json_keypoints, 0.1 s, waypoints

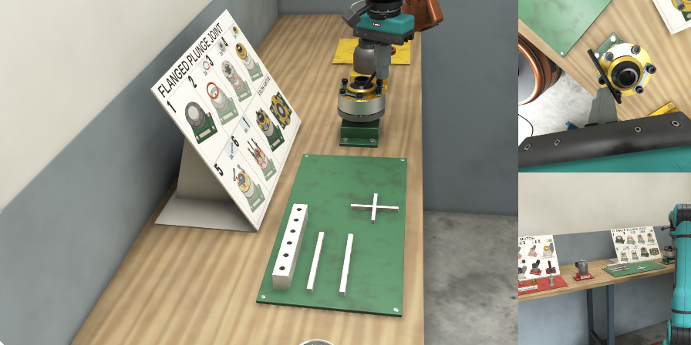R 568 -492 946, 0 0 -100, 80 -60 0, 0. Camera 654 687 1427, 13 -85 -51, -99 -11 -8
{"arm": {"points": [568.3, -491.9, 1065.8, 560.3, -486.4, 945.8, 576.3, -498.3, 945.8]}}

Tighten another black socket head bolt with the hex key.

{"arm": {"points": [602.2, -525.9, 1065.8, 593.3, -521.1, 945.8, 610.4, -531.4, 945.8]}}
